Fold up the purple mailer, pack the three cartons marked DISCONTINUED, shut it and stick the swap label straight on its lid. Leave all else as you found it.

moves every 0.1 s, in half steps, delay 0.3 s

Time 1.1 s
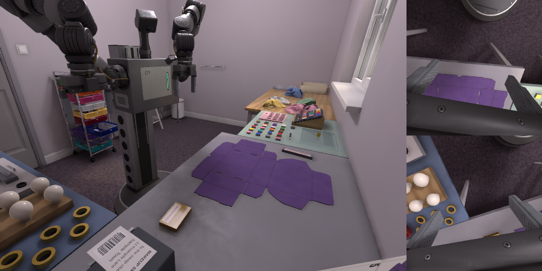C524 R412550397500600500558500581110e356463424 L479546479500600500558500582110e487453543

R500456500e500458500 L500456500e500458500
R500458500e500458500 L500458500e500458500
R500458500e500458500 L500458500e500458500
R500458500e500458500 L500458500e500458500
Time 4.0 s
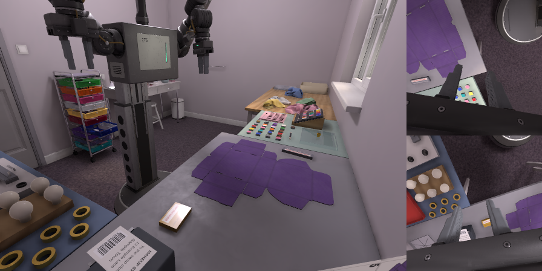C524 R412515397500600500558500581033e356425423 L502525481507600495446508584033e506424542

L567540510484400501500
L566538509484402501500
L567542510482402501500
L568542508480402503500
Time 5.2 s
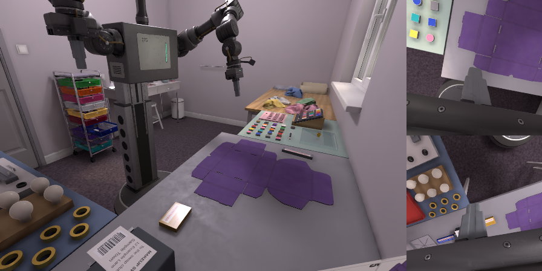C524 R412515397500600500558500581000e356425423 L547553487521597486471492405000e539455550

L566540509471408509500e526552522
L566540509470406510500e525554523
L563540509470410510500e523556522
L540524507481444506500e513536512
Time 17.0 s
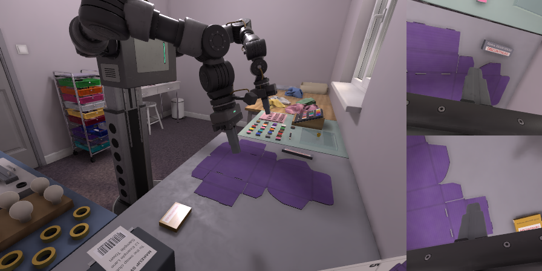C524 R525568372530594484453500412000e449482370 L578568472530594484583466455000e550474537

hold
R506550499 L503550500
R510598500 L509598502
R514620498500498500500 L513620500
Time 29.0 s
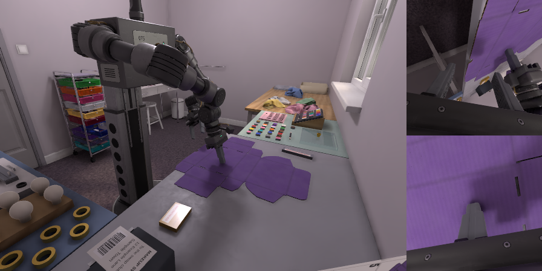C524 R523610429529594482449499414000e474512398 L494599474515562423566436461062e514565589

R462510521
R467510518 L501506496
R480510510 L503516490
R489510504 L506540475e501510476
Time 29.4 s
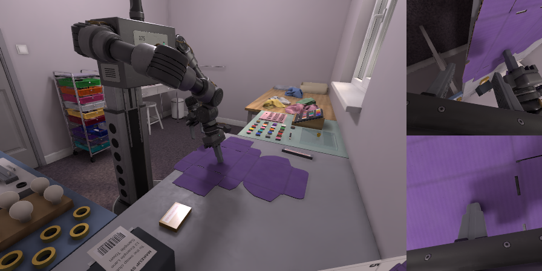C524 R520610431530593481449499414000e474513398 L495599474515562423566436461062e514565589

L510560460
L508548466
L501520486
hold
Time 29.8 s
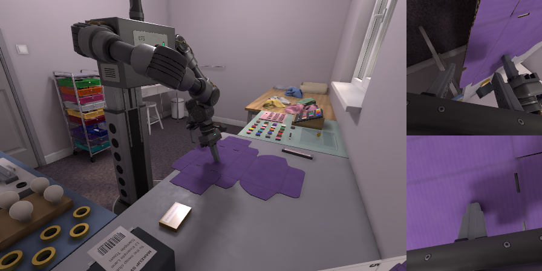C524 R517610433530593481449499414000e474513398 L495605471515562423566436461062e513567587

L499500502
hold
R490510503508502513500
R485510507515502526500
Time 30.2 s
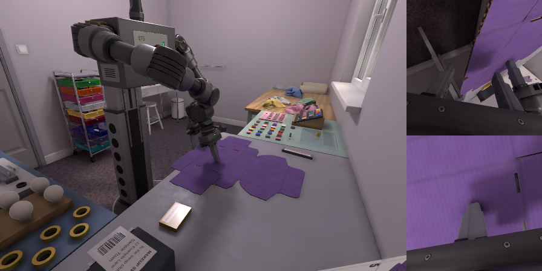C524 R517610433530593481449499414000e474514398 L496609467515562423566436461062e513569583

R484510508515502526500 L501502498
R487510508510502517500 L502504497
R492508504506500509500 L506510489500502500500
L510516480500504500500
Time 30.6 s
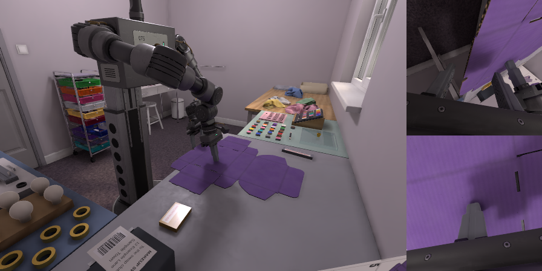C524 R516611434519598488448499415000e473513398 L496610468515562423566436461062e512569583

L514508481
R496508502 L515492486
L513476492
L515464493
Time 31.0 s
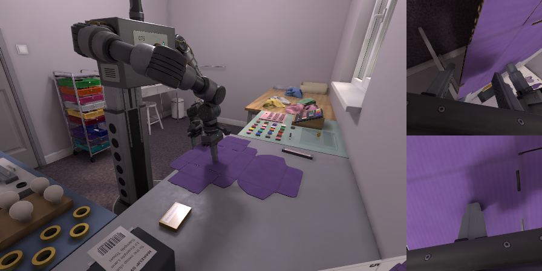C524 R515611434515598490448499415000e473513398 L498612464513562423565436460062e514568580

L515462493
L516462492500500500479
L514462491
L513462492498498499460
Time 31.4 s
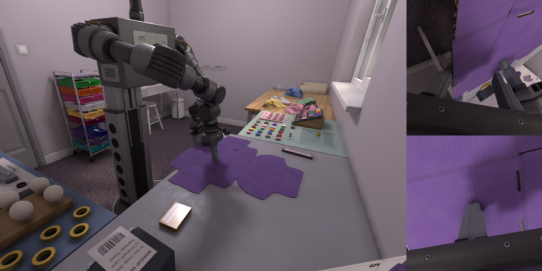C524 R515611434515598490448499415000e473513398 L499607464513562423565436459063e517566579

L510474493498498499460
L506488495498500499461
hold
hold
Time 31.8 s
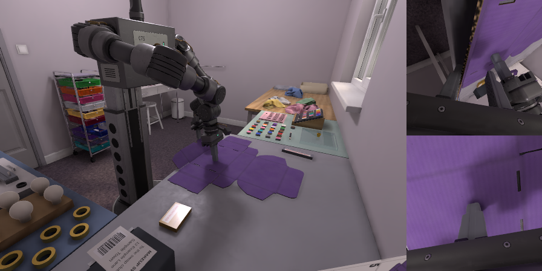C524 R515611434515598490448500415000e473513398 L502600463513563423565436459031e521563578

L508490493
hold
hold
R493490500
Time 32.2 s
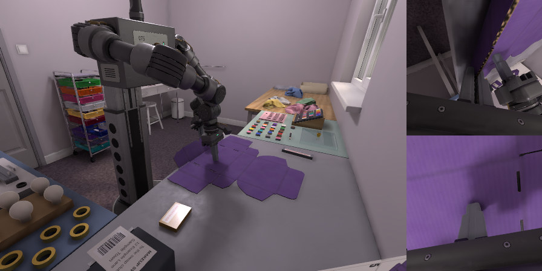C524 R515610434516598490448499415000e473513398 L501600463512564424565437458003e523562577

R490466490503500502500 L509490492496496502500
R480436473510498497500e470452440 L499494494505496516500
R466420458518494493500e442442407 L491498498518496533500
R455420447526492489500e408450382 L493500500526498546500
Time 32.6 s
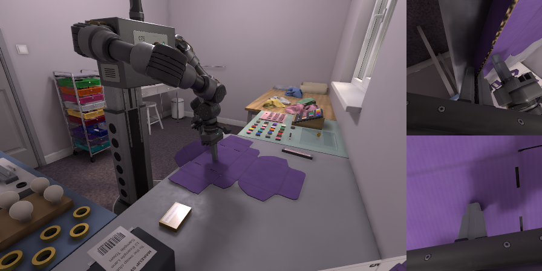C524 R515608434515598490448500414000e473512397 L502599462513563423565436459002e523562577

R446430442528492489500e386466381 L499502502532498554500
R433444446530492487500e366480386 L508502499534498552500
R423452453530494487500 L519498494534498552500
R422468467522496491500 L524498491530500550500
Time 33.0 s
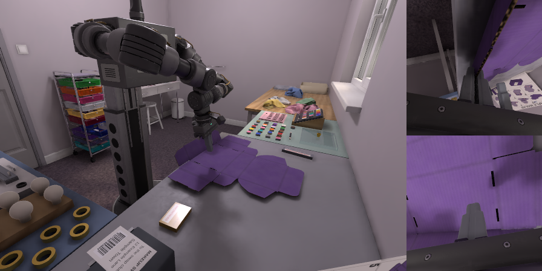C524 R507593425521598504452514413000e462502380 L501598462499573431578458454002e533553568

R428482479512498497500 L526498489529500549500e521458451
R437496491506498499500 L526502489528500550500e514468448
R444502498 L526506489528498550500
R448506509 L523510489529498551500
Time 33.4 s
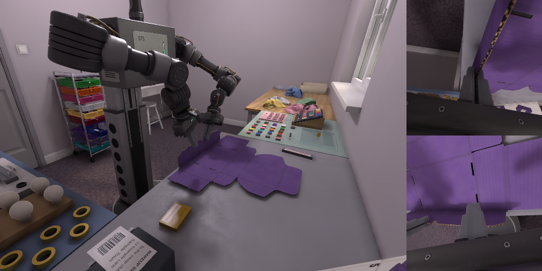C524 R492585416528594521457532416000e435499361 L505598460471581449586499449002e542541556

R453508517 L521510488529500551500
R459508519 L518512489528500550500e489470400
R467508518 L516516489526500546500e480460389
R470510517 L516512492521498535500e477464393
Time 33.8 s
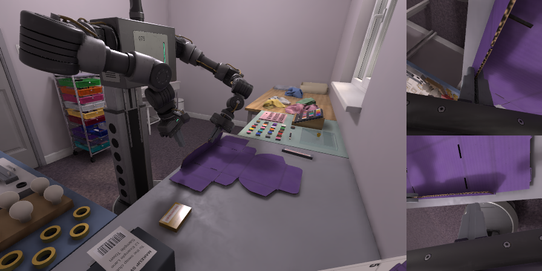C524 R480585417529593522457533416000e424500356 L510599458442574466579540454002e543535543

R470518517 L511504496
R474524515 L500500503496500495500
R482528514 L488496509485502477500
R488528509 L484488511476500465500e526530603
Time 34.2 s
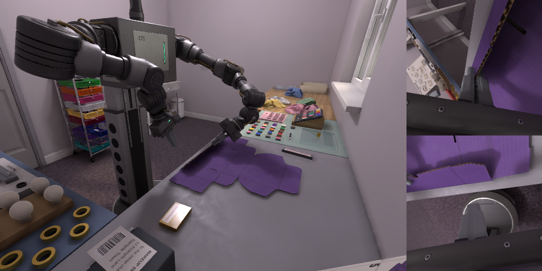C524 R473587420528593522457533416000e421502356 L513602455423560477563568464002e539528521

R491530506 L483486510472500460500e513542604
R493536502 L482488511470500453500e506538596
R497542500 L475490514466500445500
R500534500 L471492516464500441500
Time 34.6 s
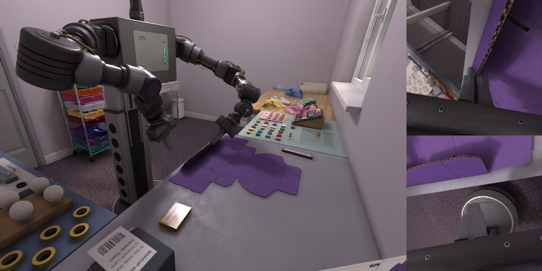C524 R469593423528593522457533416000e420508356 L511600457436571470575550457002e543531532

R500522500 L468496516462500440500
R500510500 L468500516462502440500
R500504500 L469504515464502444510
L481502509476500462500
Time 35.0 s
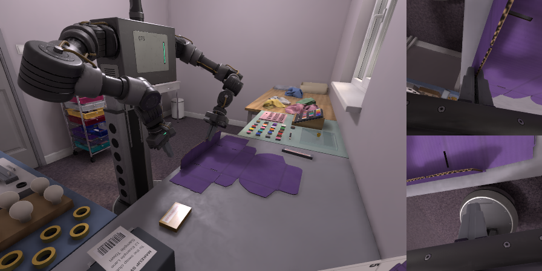C524 R469600423528593523457533416000e419514357 L506598460468582452587504450002e543537551

L496504502488500479500
L503510490
L500518483498500499487
L498516486
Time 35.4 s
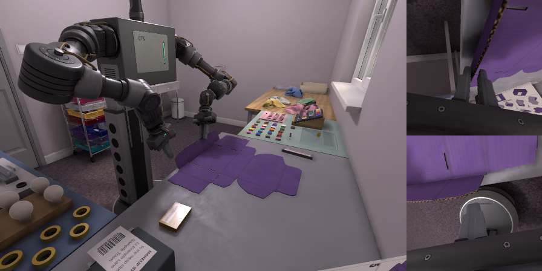C524 R469601423528593522457533416000e419515357 L501598462495576435581465453012e538547563

L499506494
hold
hold
R507500498 L505500496508500516500
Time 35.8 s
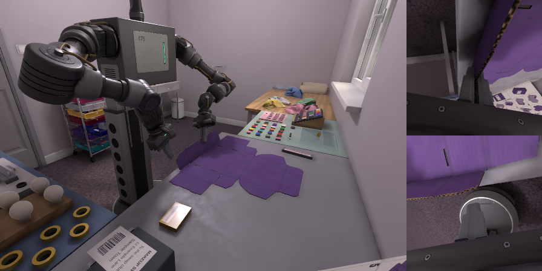C524 R469601423528593522457533416000e419515357 L501601460497575434580463453003e535550562

R513502492 L511498496518500533500
R520504487 L514498495524500545500
R521504488e507494500 L514498495526500546500
R515502493e507494500 L508500499519500531500
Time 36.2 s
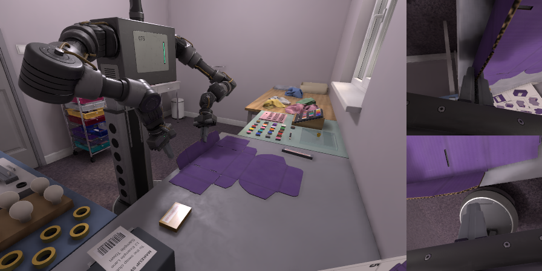C524 R469601423528593522457533416000e419515357 L502601459491577437582470452002e536549561

Re503496500
hold
L499502502502500501500
R500500500
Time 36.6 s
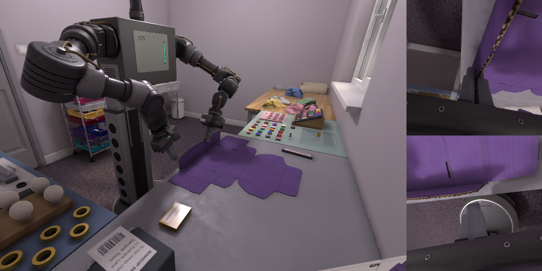C524 R473602421528593523457533416000e420514357 L504600458471581449586499449002e541541553

hold
R503500500
R522502491
R547502483502502501500
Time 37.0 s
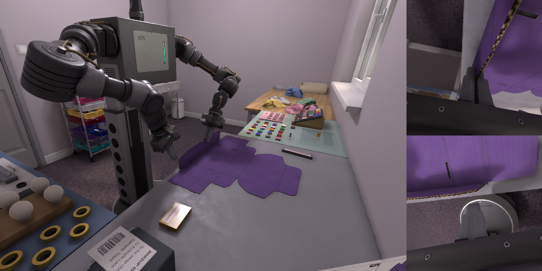C524 R473602421528593523457533416000e420514357 L504600459470581449586500449002e541541553

R564502480502502504500
R567502483502500507500
R568500498504500508500
R567498517505500506500
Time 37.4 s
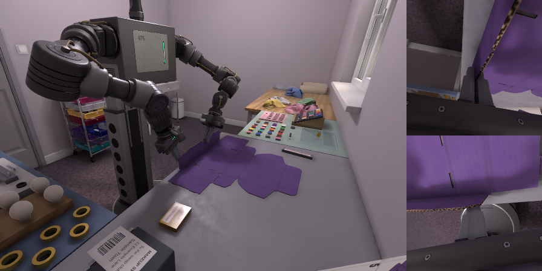C524 R479602418528593523456534416000e422513358 L504600459470581449586500450002e541541553

R556500539504500505500e568498533
R541500555502500507500
R518500566504502508500
R501496566505502506500
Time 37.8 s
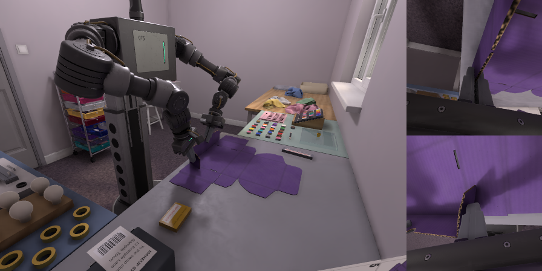C524 R493602419523594526455534417000e434513362 L504600459471581449587500450002e541541553

R491462526504500501500 L499498502499500502500
R494418468502498491540 L499494502496500502500
R503404425505498474540 L502484504488500506500
R512420410511496458500 L504474505483500510500
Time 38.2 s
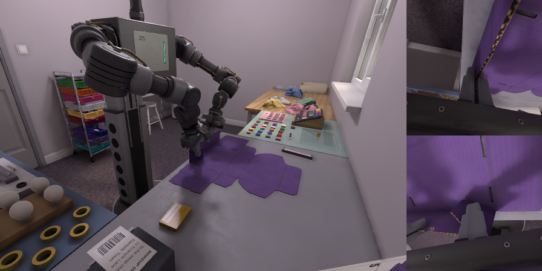C524 R496600432519594529453534419000e445512368 L504600459470581449586500450002e541541554

R526448397517494453495e362496445 L506472509482500511500
R542470386520490455500 L504476508483498510500
R560488382524488458500 L505482506486498509500
R575494389527490460536 L506488505490500507500
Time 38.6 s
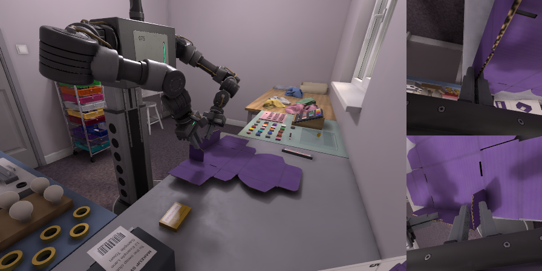C524 R498583414540585535466550420032e422505356 L505596460466574442586500449002e541542561

R595504401532502467500 L504494505494500505500
R611516418539514474500 L502496501
R623530434546530482500
R626540444550542487500
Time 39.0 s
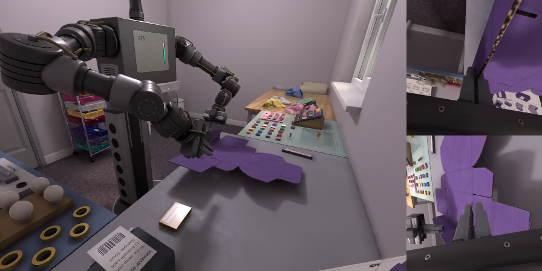C524 R510581394556566551485568428000e412510355 L506593461463568437586500449002e540543566

R606544464539538494500
R579540484522524497500
R558530506510512497500
R547524517
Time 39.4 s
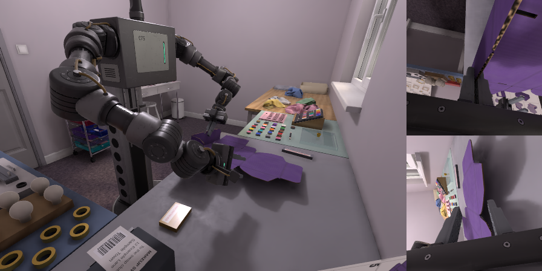C524 R538588380575539553481590461058e430530366 L506593461463568436587500450002e540543567

R540522527
R536516532499502502460
R524512525499502502460
R512504511500500500460
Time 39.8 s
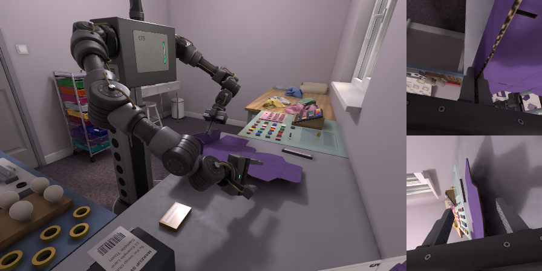C524 R547593381578536551481592466071e439535373 L506593462463568436586500450002e540543567

R502500501500500500500
R498498499500500500460
R498500499500500500460
R500500500500500500470
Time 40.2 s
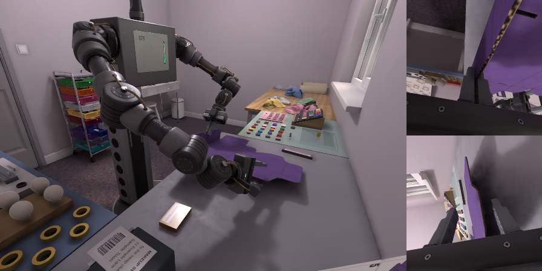C524 R551595385578536551480592465042e444537378 L506593461463568436586500450002e540543567

hold
hold
hold
hold
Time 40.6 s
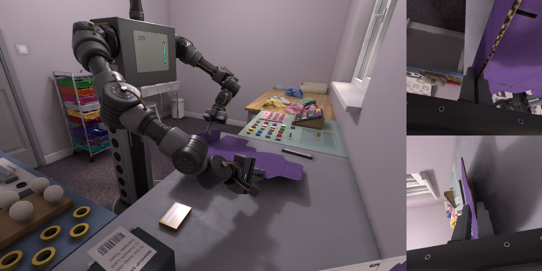C524 R551595385578536551480592465005e444537378 L506593461463567436587500450002e540543567

hold
R499482504493494490500
R497462510485486477500
R494448515480476473500
R489442522477468473500
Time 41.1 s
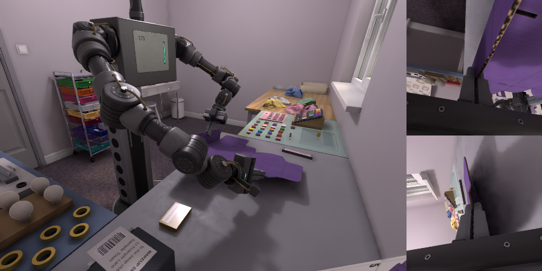C524 R551595385579536551481592465002e444537378 L506593461463568436587500450002e540543567

R483436527474462471500
R475436531468456469500 L502502501
R462434534462452467500 L501504498501500498500
R453438537459452465500 L501506498504500498500
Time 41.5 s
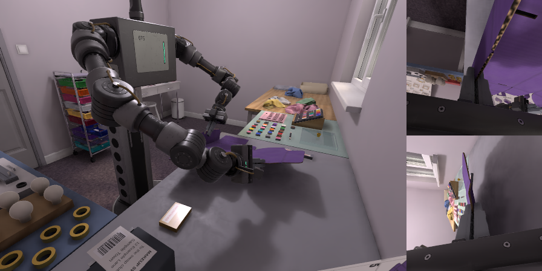C524 R550582389576527559509586449003e441532373 L506593461463567436587500450002e540543567

R440456538457454464500 L501510496507500498500
R430472538457456461500 L500514493511500496500
R423488533458462459500 L499518492513498492500
R420498528460466460500 L497518490513498490500
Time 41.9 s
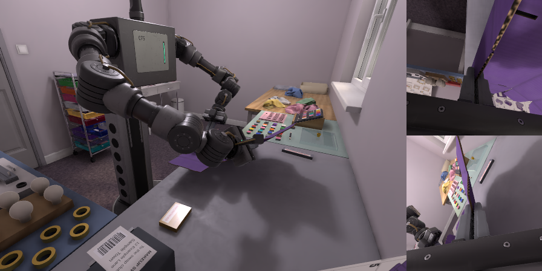C524 R541569396563528572547561435003e437520366 L505594461463569437586500449002e540543566

R421508523464472461500 L496516492512500491500
R427514521467478463500 L499514494510500493500
R436522520469484467500e466472482 L501514496510500493500
R443522520470488470500e471478486 L501512496509498494500
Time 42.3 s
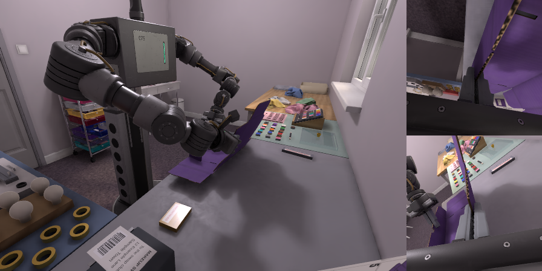C524 R525568402556531577574523437003e427512359 L504597460467575443586500449002e541542559

R450520518475490474500e471486489 L501508496508498496500
R459520515478492479500 L501508496506498495500
R482514504489494492500 L500506497503498490500e502494487
R506510495498496509500 L497506500496498482500
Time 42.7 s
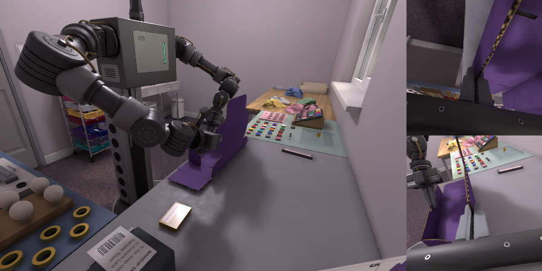C524 R514572406557531576581494441002e421510357 L504599459468579447586501449002e541542556

R537506480510496527500 L493506502489498472500
R556504472515496536500 L490506507485500467500
R553502475514496535500 L490504507486500472500
R539500481508498526500 L492504507490500480527
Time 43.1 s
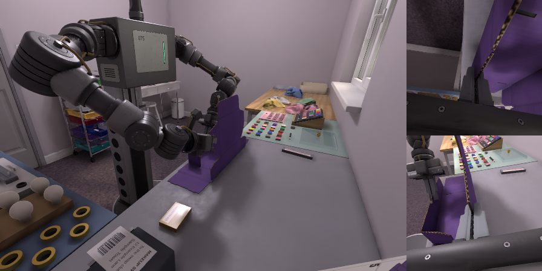C524 R511574406555532577583489445002e418510356 L503600459476580446586492450002e541542555

R520498490504500515500 L495504504496500489500
hold
R501500498 L499502502
hold
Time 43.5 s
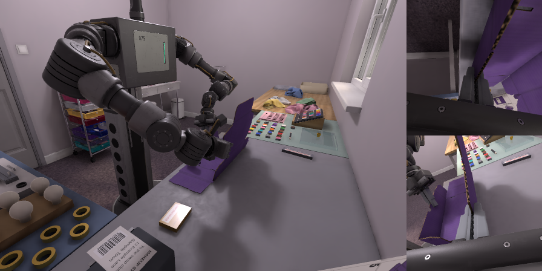C524 R521574401546534582584513448002e430512360 L502600460491577437583471452002e538547560

hold
L501494506
L503464532
L512432561500502500540
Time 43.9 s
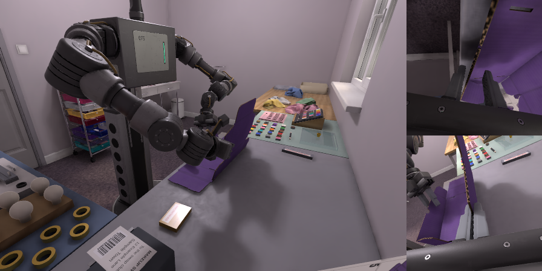C524 R521574401546534582584514447002e431512361 L501601460491577437583471452029e537548561

L537410567502502507500
L566404556505502514500e547394554
L591404538509502522500
L605406523511502528500
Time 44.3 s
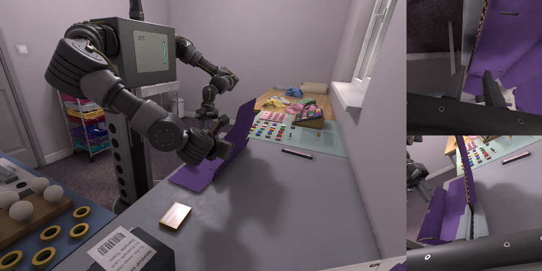C524 R521574401546534582584514447002e431512361 L503591469490577438583471451029e540542565

L606414504509502532500
L601422488507500530500
L589438471504500525500
L579450457502500521500
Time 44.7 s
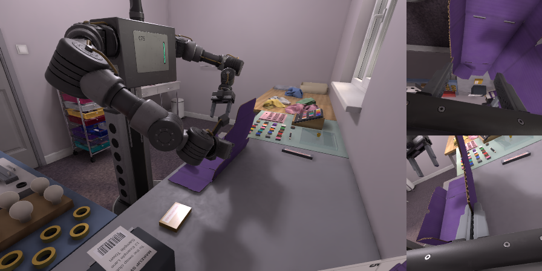C524 R521574401546534582584514447002e431512361 L523572475477578442585488450069e549521575

L575462449501500518500
L579466444501500516500
L581476441500498513500
L578484441499498512500
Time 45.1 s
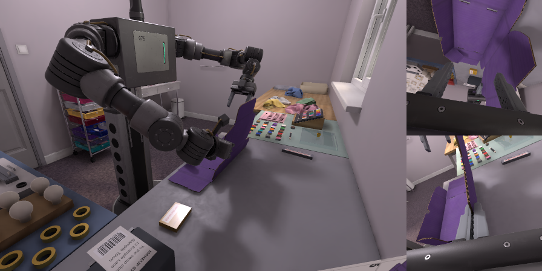C524 R521574401546534582584514447002e431512361 L541560469463574445586505449069e552511569

L550492462
L521498485
hold
hold
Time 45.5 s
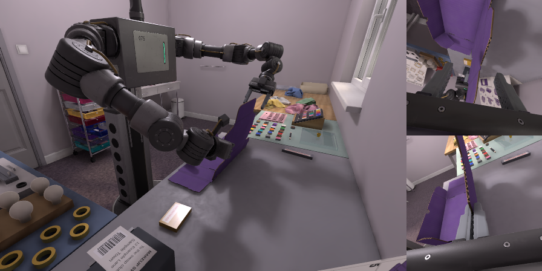C524 R521574401546534582584514447002e431512361 L557555457455570444585514449069e553504549

hold
hold
R501502498 L501500498
R501502498
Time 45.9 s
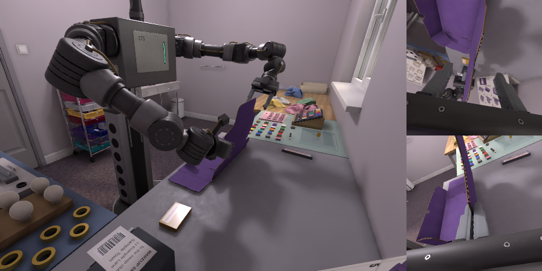C524 R521574401546535582584514447002e431512361 L558554456456570444585514449069e553502546

hold
hold
hold
L481528479500500500464
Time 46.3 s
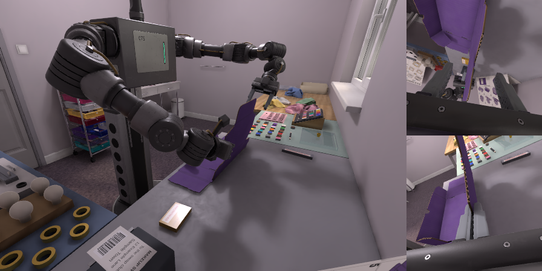C524 R521574401546534582584514447002e431513361 L558555456456570444585514450069e553502546

L463556455
L458564449
L469550457500500500460
L482528477500500500463
L493510492
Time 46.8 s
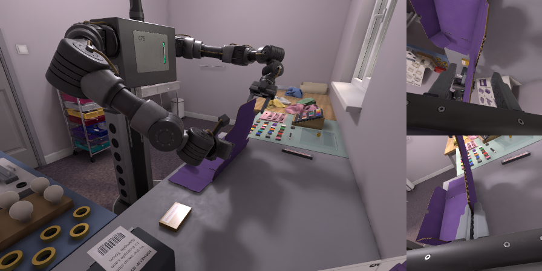C524 R521574401546534582584514447002e431513361 L554560452455570444585514449051e552506543

hold
R499500502498500499522
hold
R500500500 L500500500
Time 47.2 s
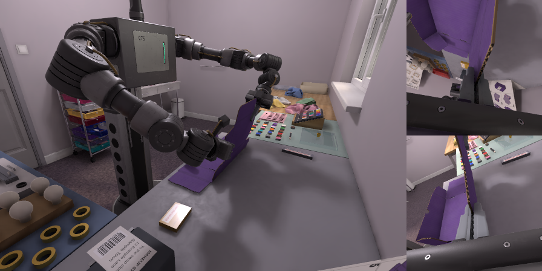C524 R521575400546534582584514447002e431513361 L550567446455570445585514449003e550511538

hold
R500498497
R489490482
R477484461500500503500
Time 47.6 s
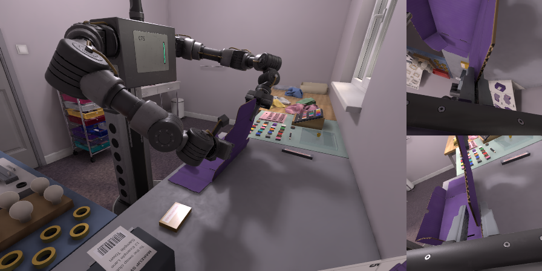C524 R521575401546534582584513447024e431512361 L550567446455570445585514449002e550511538

R470486440501504508500
R468500429506510519476
R480534436512526544500
R493568452521540570500
